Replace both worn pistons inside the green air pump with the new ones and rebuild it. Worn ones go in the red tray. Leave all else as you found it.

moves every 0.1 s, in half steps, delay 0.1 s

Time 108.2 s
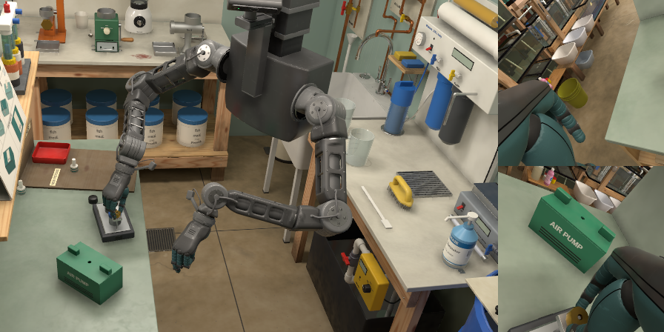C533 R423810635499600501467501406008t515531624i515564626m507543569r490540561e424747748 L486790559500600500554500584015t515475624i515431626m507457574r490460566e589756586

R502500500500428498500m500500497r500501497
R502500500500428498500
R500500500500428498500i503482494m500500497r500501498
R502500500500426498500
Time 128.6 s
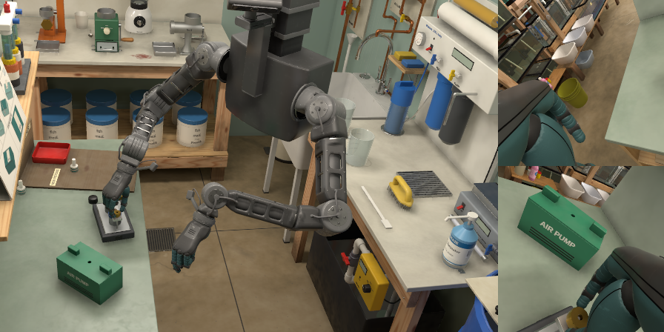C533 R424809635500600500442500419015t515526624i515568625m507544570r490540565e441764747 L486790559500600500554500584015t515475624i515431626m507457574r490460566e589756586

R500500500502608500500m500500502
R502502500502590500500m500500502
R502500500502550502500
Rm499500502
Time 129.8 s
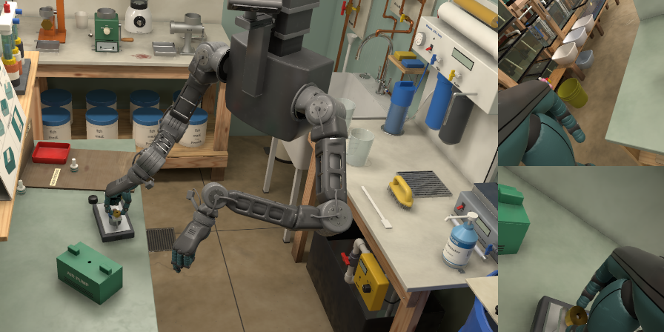C533 R424809635500600500401500485011t515530625i515568626m507544574r490540566e458776730 L486790559500600500554500584015t515475624i515431626m507457574r490460566e589756586

R500500502500410498500t501510497i502487497
R500500502500398498500t501511497i502487497m500500497r500500497
R500500498500394498500t499512496m500500497r500500497
R502500498500394498500m500500497
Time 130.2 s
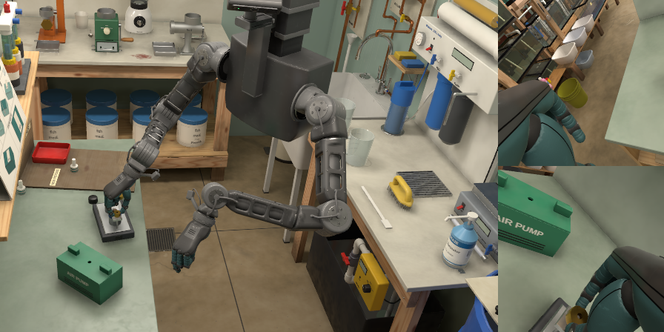C533 R423809635500600501425500434008t517532624i516565625m507544571r490540563e447769743 L486790559500600500554500584015t515475624i515431626m507457574r490460566e589756586

R502500500498398498500m500500497r500500497
R500500500498404498500
R500500498498408498500t501508498i501493498m500500497r500501497e437436489
R500500498498410498500t501506498i500494498m500500497e436432473
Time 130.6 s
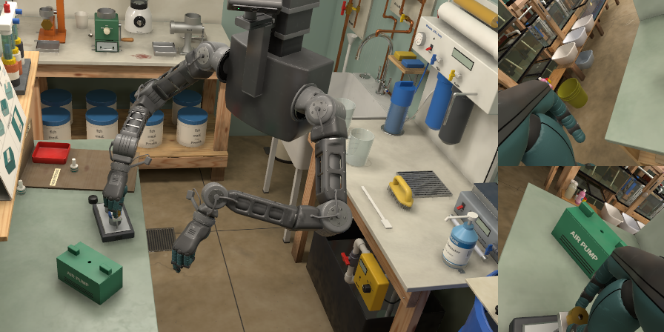C533 R423809635499600501490501400008t515531624i516564625m507544568r490540559e432756749 L486790559500600500554500584015t515475624i515431626m507457574r490460566e589756586

R500500500500412498500t501509498i501493498m500500497r500501498
R500500500500408498500t500511497i501492498m500500497r500501499
R502500498500400498500t499511497i502490497m500501498r500501499
R502500498502396498500t499512497i502488497r500501499
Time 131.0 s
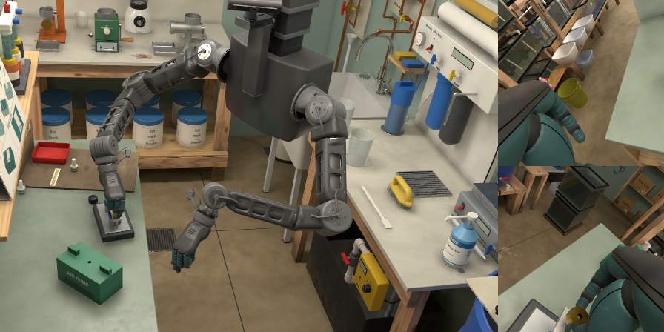C533 R423809635499600500554500416008t517531624i515565625m507544564r490542557e423746741 L486790559500600500554500584015t515475624i515431626m507457574r490460566e589756586

R502500498502394498500r500501499
R502500498502394498500
R504500499502394498500t499512496
R504500499502394498500e505478399
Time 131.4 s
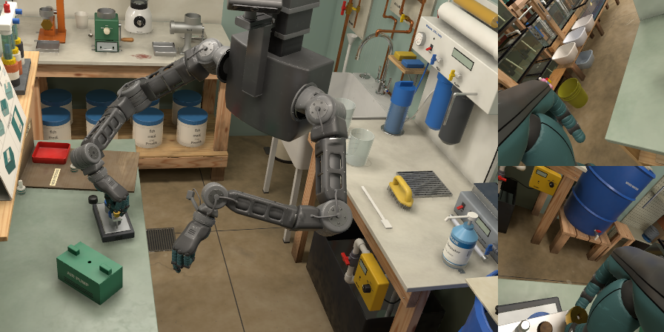C533 R423809635499600499597500477008t517531624i516564625m507545563r490543556e422746722 L486790559500600500554500584015t515475624i515431626m507457574r490460566e589756586

R504500499502394500500
R502500500502420500500
R504500501504462501500
R504500501
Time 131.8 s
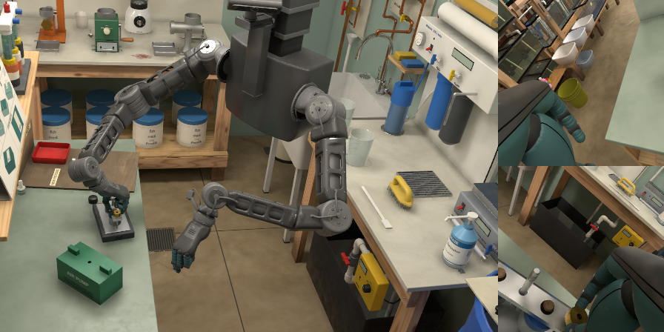C533 R423809635500600499589500545008t517531624i516564625m507545563r490543556e423742704 L486790559500600500554500584015t515475624i515431626m507457574r490460566e589756586

R504500501502498500500t498508498i501493498
Rt498507498i501495498
Rt498508498i501494498
Rt499504499i500497499
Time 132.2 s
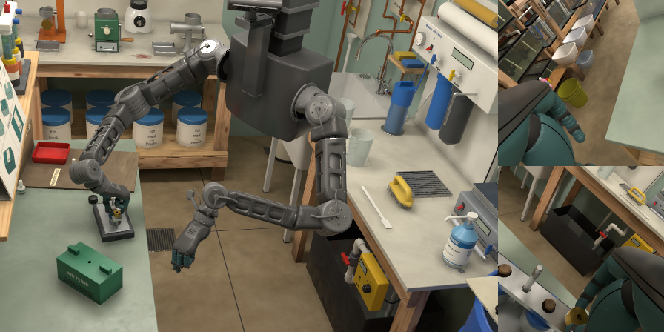C533 R423809635500600500587500549009t516530624i516564625m507545563r490543556e424742703 L486790559500600500554500584015t515475624i515431626m507457574r490460566e589756586

R502500498500502500500t501500500i500500501
R502500498500530500500t501498500i500502501
R502502500500570500500t500498500i500502500
R500502502500596500500
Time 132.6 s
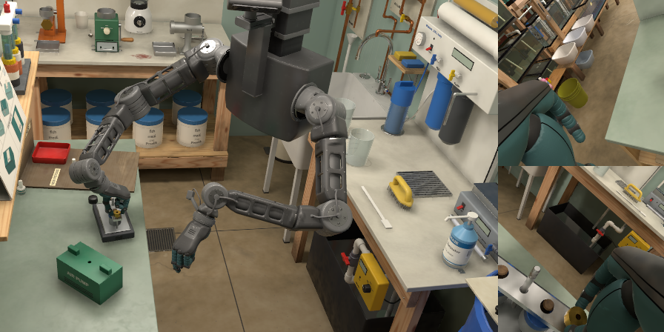C533 R423809634500600500591500542012t517528624i516565626m507545563r490543556e423743704 L486790559500600500554500584015t515475624i515431626m507457574r490460566e589756586

R500500502500604500500e490516596
R500500500500606500500
R500500500500606500500
R502500502498604500500m500500501r500500501
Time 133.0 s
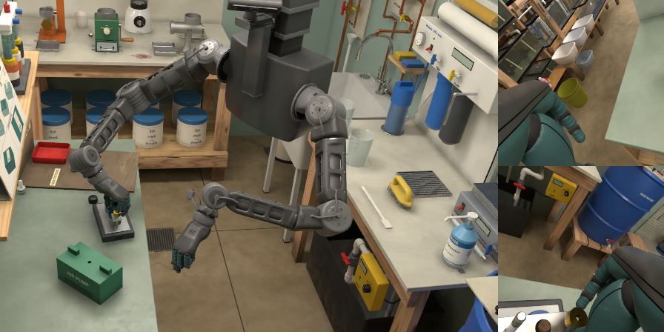C533 R423809634500600501595501469014t516527624i516567625m507545563r490543556e422746723 L486790559500600500554500584015t515475624i515431626m507457574r490460566e589756586

R502500502498602502500
R502500500498600502500
R502498498498596502500t500499500i500501500m500499505r500498504e528520563
R503498496498594500500t499499500m500498507r500499505e560558547
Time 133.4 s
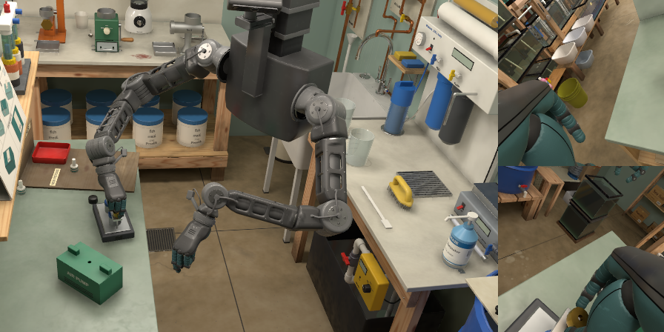C533 R423809635499600501548501412013t516527624i516567625m507545564r490543557e423747742 L486790559500600500554500584015t515475624i515431626m507457574r490460566e589756586

R502500498498594500500m500499507r500499505e582582529
R500500500500598502500m499500505r500499505
R498500502500602502500i499500500r500499504e579570492
R498500500500604502500m500500502r500499503
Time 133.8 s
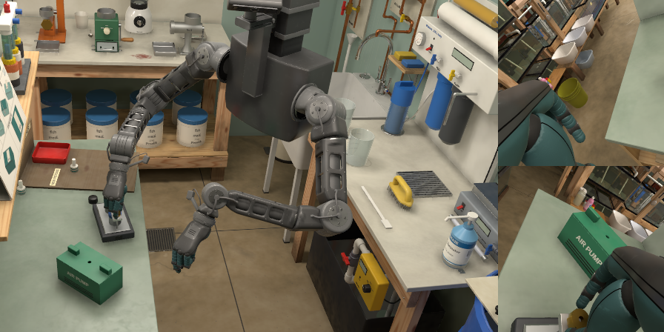C533 R424809635500600500480500402014t516526624i516568625m507543571r490541563e437760749 L486790559500600500554500584015t515475624i515431626m507457574r490460566e589756586

R500502500502606502500m500500502
R500500500502606502500r500500501
R500500502502606500500
R502502502502596500500
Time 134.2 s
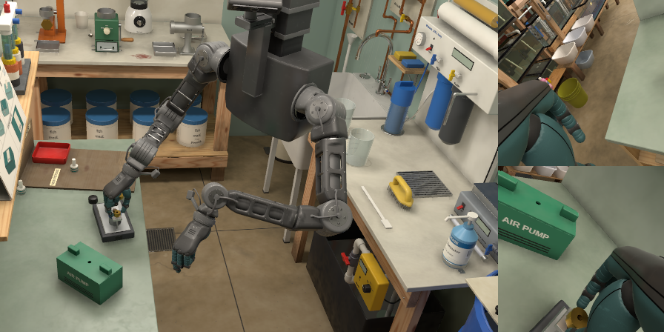C533 R423809635500600499417500444014t516526624i515568625m506543574r490540565e455774740 L486790559500600500554500584015t515475624i515431626m507457574r490460566e589756586

R502500500502558502500
hold
R502502502502504500500
hold
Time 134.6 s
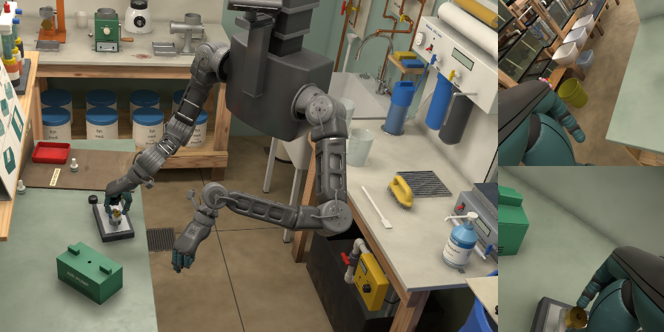C533 R423809635500600499401500485014t516526624i515568625m506543574r490540566e464779728 L486790559500600500554500584015t515475624i515431626m507457574r490460566e589756586

hold
hold
Ri500499500
R500500498500498500500t499504500i500495500
R500500498500496500500i500499500
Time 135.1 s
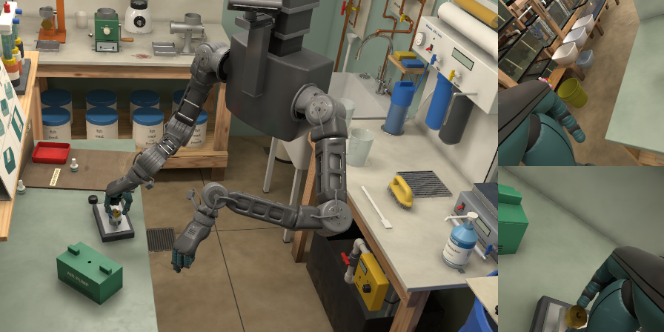C533 R424809635500600500401500486014t516526624i515568625m506543574r490540566e464779728 L486790559500600500554500584015t515475624i515431626m507457574r490460566e589756586

R500500500500496500500
R502500500500490500500t500504500e487496512
R500500500500454498500t501502499i501494499e464486544
R498500500500416498500t501506498i502489497m500500498r500500498
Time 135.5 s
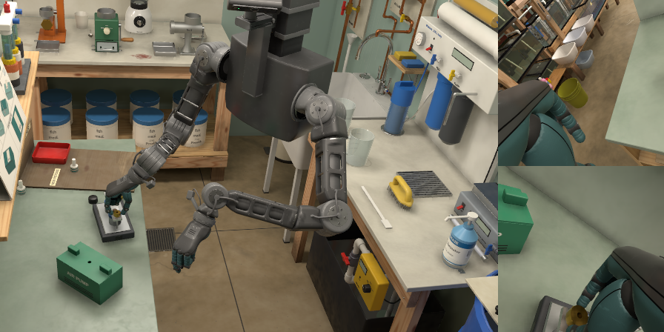C533 R424809635500600500403500478010t515531624i515569626m506543574r490540566e463778729 L486790559500600500554500584015t515475624i515431626m507457574r490460566e589756586

R498500502500400500500t501511496i502485496m500500497r500500497
R500500500500396500500t500512496i502486496m500500497
R502500500500394498500m500500497r500500497
R500500500500394498500m500500497r500500497
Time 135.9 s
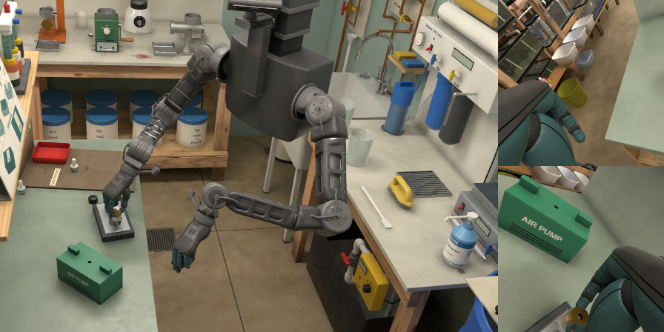C533 R424809635499600501443500418007t516532623i515565625m506543571r490540563e449771744 L486790559500600500554500584015t515475624i515431626m507457574r490460566e589756586

R500500500498400498500m500500497
R500500498498404498500t501512497m500500497r500500497
R502500498499406496500e433438476
R500500498501406496500i501489497m500500497r500501497e439442461
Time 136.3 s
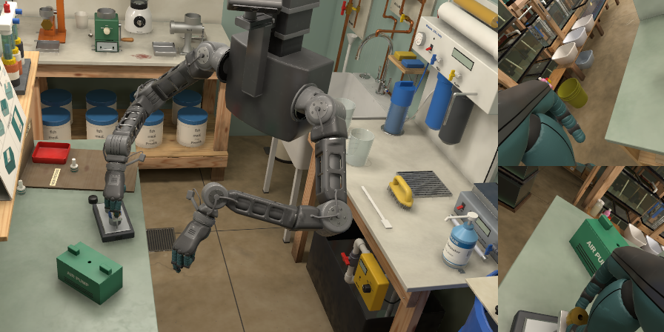C533 R423809635499600500513501401008t515530624i516563625m506544567r490541559e433757748 L486790559500600500554500584015t515475624i515431626m507457574r490460566e589756586

R500500500500402498500
R500500500500398498500t500513496m500500497r500501498
R502502498500396498500
R502502498500394498500
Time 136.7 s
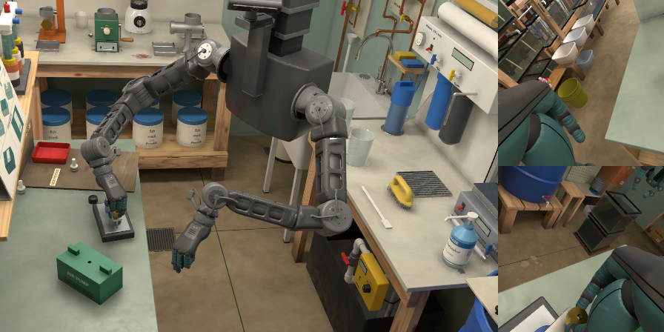C533 R423809635499600500576501435008t517531624i515564625m506544564r490542557e424749736 L486790559500600500554500584015t515475624i515431626m507457574r490460566e589756586

R502500498500394498500m500501499r500502499
R502500498502394498500
R502502498502394500500
R502502498502396500500
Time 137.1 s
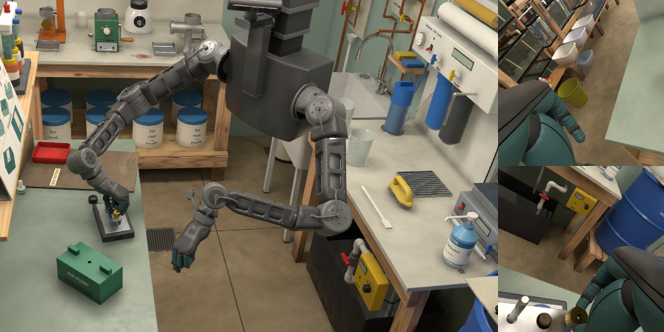C533 R423809635500600499600500506008t517531624i515564625m506544563r490544556e423747716 L486790559500600500554500584015t515475624i515431626m507457574r490460566e589756586

R502500500502422500500t498512496
R502500500502462500500
R504502501502490500500
hold
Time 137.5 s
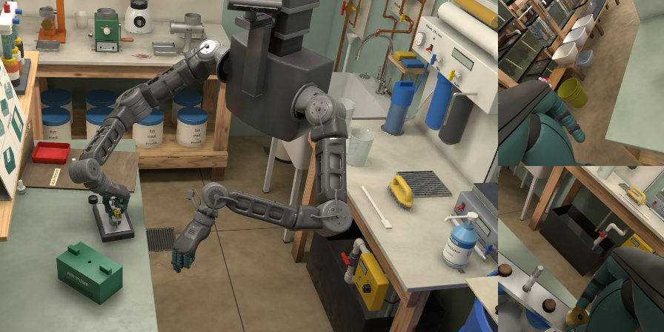C533 R423809635500600499587500549008t515531623i515564625m506544563r490544555e425744703 L486790559500600500554500584015t515475624i515431626m507457574r490460566e589756586

hold
R502498498
R502494498e494492501
R502492498
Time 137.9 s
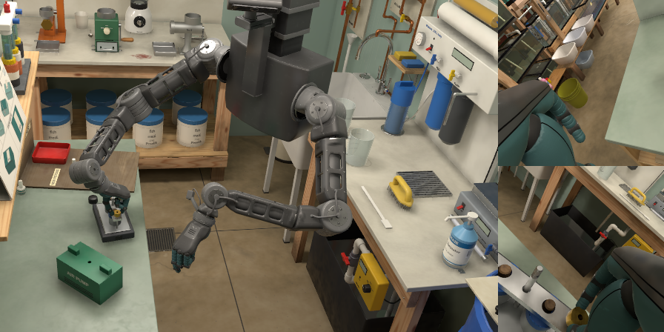C533 R423808635500600500587500549008t515531623i515564625m506544563r490544555e425744703 L486790559500600500554500584015t515475624i515431626m507457574r490460566e589756586

hold
hold
R502498500
R502486500t501515496i503486496
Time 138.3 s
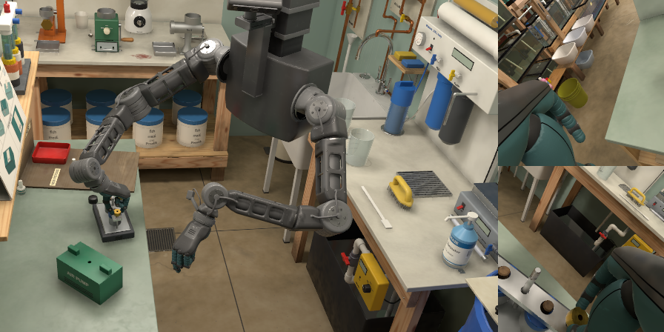C533 R423808635500600500587500549008t515531623i515564625m506544563r490544555e424743703 L486790559500600500554500584015t515475624i515431626m507457574r490460566e589756586

R500474500500502500500
R494468501500516500500m500501500
R484472501500536500500t501515495
R471488502500558500500
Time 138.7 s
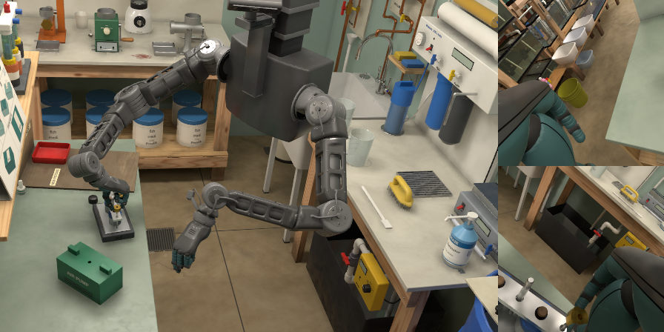C533 R423803635500600500589500545008t515532624i516564625m506545563r490544555e423742705 L486790559500600500554500584015t515475624i515431626m507457574r490460566e589756586

R463506501500574500500
R461524500500580500500
R459536500500582502500
R459544500500582502500
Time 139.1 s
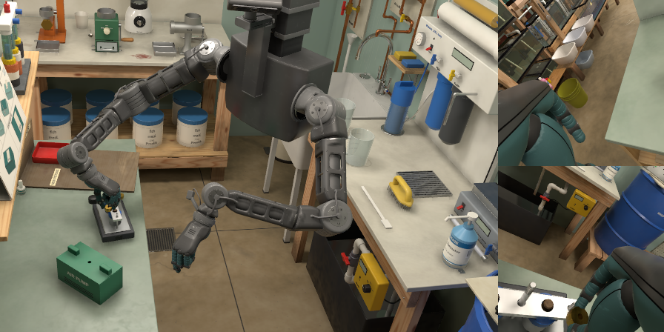C533 R415805634500600501599500489008t514532623i517565625m506545563r490544555e422744714 L486790559500600500554500584015t515475624i515431626m507457574r490460566e589756586

R459550500498582502500t503514496i501485495e507518557
R459552500498582502500e509516557
R461552502498584502500e511518555
R461552500498584502500e514520550
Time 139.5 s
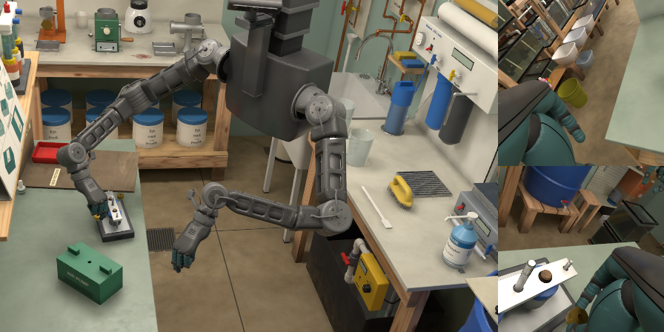C533 R406815634500600501574501433008t516531624i515564625m507545563r490544555e423748725 L486790559500600500554500584015t515475624i515431626m507457574r490460566e589756586

R463552501498578502500e514518540
R469552500498562502500
R480550500498542502500
R492538498500520502500
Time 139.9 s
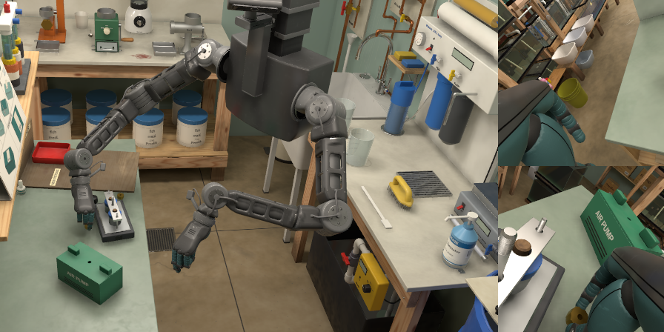C533 R399825634500600500535500406008t516531624i515564625m507545563r490544555e426752733 L486790559500600500554500584015t515475624i515431626m507457574r490460566e589756586

R498524500
R500510498
R500504500500500500500
hold
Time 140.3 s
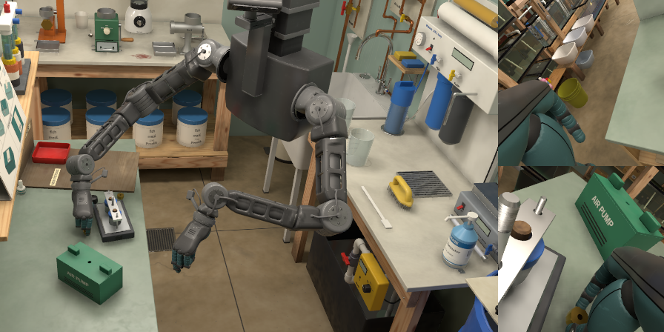C533 R398831634500600500526500404008t516531624i515564625m507545563r490544555e427754732 L486790559500600500554500584015t515475624i515431626m507457574r490460566e589756586

hold
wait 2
R498500500
hold
hold
